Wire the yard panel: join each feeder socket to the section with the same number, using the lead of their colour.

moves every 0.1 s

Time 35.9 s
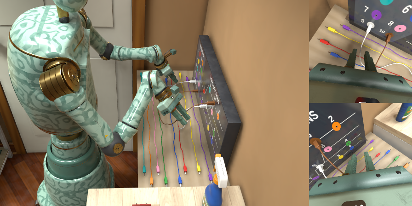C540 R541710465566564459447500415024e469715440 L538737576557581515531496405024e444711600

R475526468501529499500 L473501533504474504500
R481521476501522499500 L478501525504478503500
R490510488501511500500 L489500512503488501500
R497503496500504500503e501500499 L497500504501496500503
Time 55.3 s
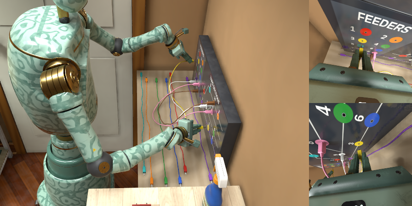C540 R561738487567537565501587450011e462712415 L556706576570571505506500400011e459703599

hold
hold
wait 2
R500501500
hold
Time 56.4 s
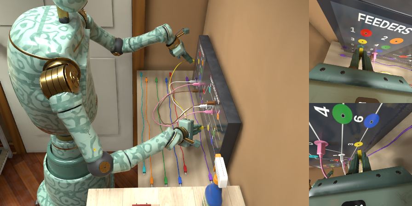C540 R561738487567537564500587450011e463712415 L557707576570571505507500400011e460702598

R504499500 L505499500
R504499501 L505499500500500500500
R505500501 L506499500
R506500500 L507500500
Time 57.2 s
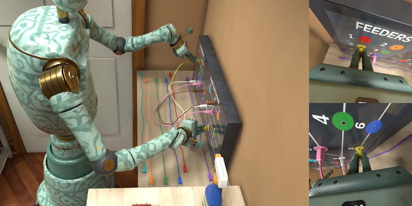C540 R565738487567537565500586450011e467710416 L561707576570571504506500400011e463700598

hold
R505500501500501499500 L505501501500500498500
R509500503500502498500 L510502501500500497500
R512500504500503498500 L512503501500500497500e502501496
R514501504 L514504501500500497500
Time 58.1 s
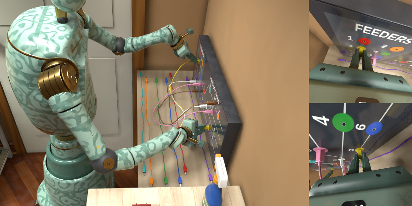C540 R566738487568536563501586450011e467711417 L563707576572569504506500400011e463701597

R502499501500499500500 L501500500499500501500
R499499500500499501500 L499500500499500501500
L499500500500500501500
hold
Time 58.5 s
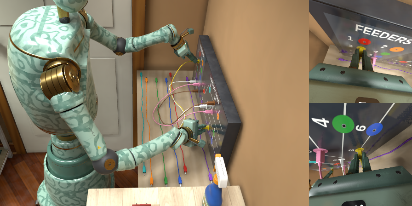C540 R566738487567537564500586450011e467710417 L563707577571571504506500400011e463701597

hold
hold
hold
R499499500500500500513 L499500500500500501513
hold
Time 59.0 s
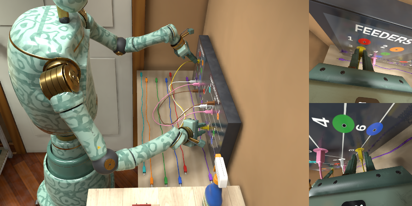C540 R566738487567537564500587450024e467710417 L563707577570571504506500400024e463700597

hold
hold
R495499498 L496498499
R486497494 L489495499500500499500
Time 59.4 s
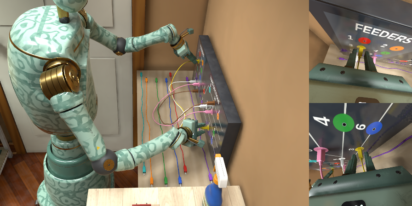C540 R565738487567537564500586450024e466711416 L562707576570571504506500400024e463701597

R478495488499502503500 L480494500499498500500
R474495481496505508500 L472494502499494502500
R476497475493510513500e475510497 L471500505499487505500
R483499470490514517500e484508504 L475507508498479509500
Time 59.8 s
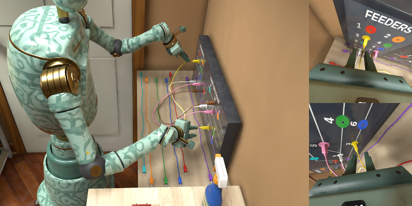C540 R555736478567550554483582445024e457714413 L551706578566574512519499402024e459704597

R489500468487517519500e497504507 L480514510499474510500e505511470
R492501467485518519500e507501508 L483517512500472509500
R492501467484518518500e513500510 L484520513501472508500
R492500467483518517500e516499513 L484521513503472507500
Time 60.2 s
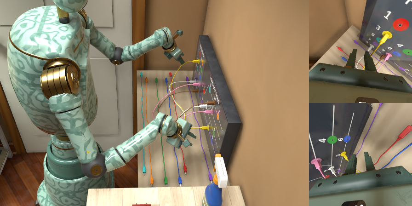C540 R551736464561576524449560439024e457715415 L544713583547582534555503417024e460708585

R492501467481519516503e517499517 L485522512504472506503
R492502468481519514500e517500522 L486521511505473504500
R492502468480520513500 L486522511505474502500
R491501468480520512500 L486522510506475501500
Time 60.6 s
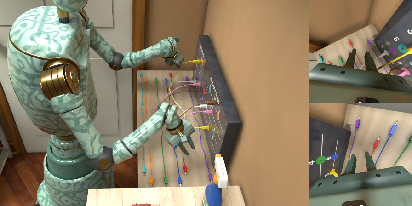C540 R547737450546588487423532444027e463715423 L538723588526581553582510444027e461710575

R490501469480521510500 L486522509506475499500
R489502470480522508500 L486521508506475497500
R488503470480523507500 L486521507506475496500
R488503471481523506500 L487521506506476494500
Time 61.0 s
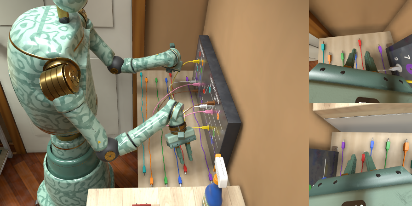C540 R543738438526583451406510466027e467716435 L533732592507575566597510478027e460711569

R488505472482523505500 L489522505505478493500
R487508473483523504500 L489524505505479492500
R489511478487518503500 L491523504503485494500
R492515484493510501500 L494520502502492496500
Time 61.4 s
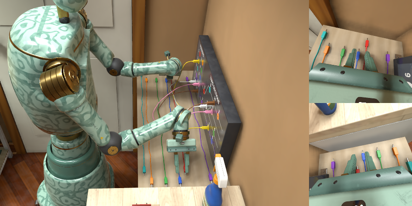C540 R538742427505572430400500493027e468716442 L529742593496571570600501504027e460712565

R495513491497503500500 L497514501
R497507496
hold
hold
hold
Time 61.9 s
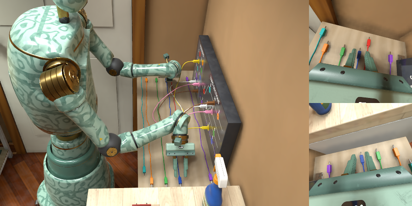C540 R537745426504571429400500494027e468716440 L529745594496571571600500505027e459712566

hold
hold
R500499500
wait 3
R500506501500500500495 L499506501500500500495
R500513501 L499512501
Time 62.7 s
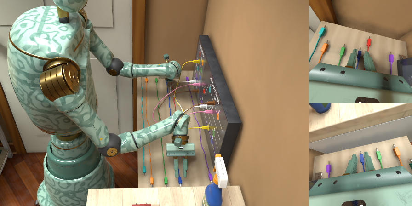C540 R537746426504571429400500494022e468716440 L529746594496571570600500505022e459712566

R499515501 L499515501
R499514501 L500514501
R499512501 L500511501
R500508500 L499508501
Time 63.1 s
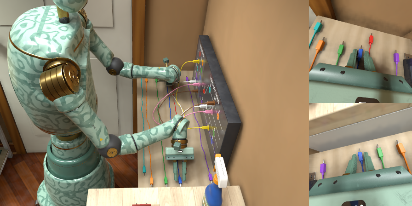C540 R537752426504571429400500494022e468716439 L529752594496571571600500505022e459712567

R500504500
hold
hold
R500501500500500500478 L500501500500500501478
hold
